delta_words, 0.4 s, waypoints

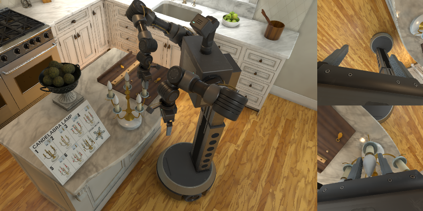R -51 1035 1158, 0 100 1, 46 1 -89, 41. L 66 900 737, 0 100 0, -21 0 98, 110. Base. Camera 1341, 3 73 69, 100 -4 0

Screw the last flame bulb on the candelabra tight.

R right 0 close 16 L right 0 B500500500
